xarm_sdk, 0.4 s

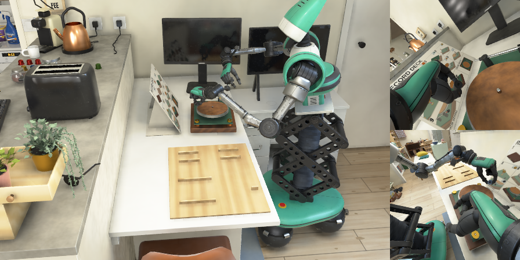R 402 -93 182, -62 30 -72, 40 92 3, 26, tips 15 18 124, 15 76 125, 6 43 74, -10 40 66, -21 39 60. L 602 89 137, 36 -27 -89, -65 61 -45, 9, tips 15 -30 124, 16 -62 125, 6 -45 63, -10 -42 56, -22 -42 51. Base. Camera 199 1944 1034, 19 -85 -49, -98 -21 -2
right.set_servo_cartesian([402.4, -92.9, 182.3, 177.7, -43.6, 157.9])
right.set_gripper_position(231)
right.move_thumb(15.5, 18.3, 124.2)
right.move_index(15.4, 75.6, 125.2)
right.move_middle(6.1, 43.3, 73.8)
right.move_ring(-9.6, 40.1, 65.8)
right.move_little(-21.0, 39.3, 59.5)
left.set_servo_cartesian([602.1, 88.8, 137.4, -153.3, 2.6, -131.6])
left.set_gripper_position(77)
left.move_thumb(15.1, -29.8, 123.9)
left.move_index(15.7, -62.4, 124.6)
left.move_middle(6.4, -44.6, 62.9)
left.move_ring(-9.9, -42.0, 56.3)
left.move_little(-21.8, -41.8, 51.0)
base.move(0.0, 0.0, 0.0)

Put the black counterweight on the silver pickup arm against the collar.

right.set_servo_cartesian([402.3, -92.9, 182.4, 177.7, -43.6, 157.9])
right.set_gripper_position(228)
right.move_thumb(15.6, 18.6, 124.2)
right.move_index(15.4, 75.8, 125.2)
right.move_middle(5.9, 43.6, 73.1)
right.move_ring(-9.7, 40.2, 65.6)
right.move_little(-21.5, 39.1, 59.0)
left.set_servo_cartesian([629.9, 37.7, 136.7, -152.3, 17.5, -139.4])
left.set_gripper_position(0)
left.move_thumb(16.9, -47.9, 117.9)
left.move_index(18.3, -45.7, 118.0)
left.move_middle(6.4, -44.6, 62.8)
left.move_ring(-10.4, -41.5, 56.9)
left.move_little(-21.4, -41.4, 51.2)
base.move(0.1, -0.2, 0.0)
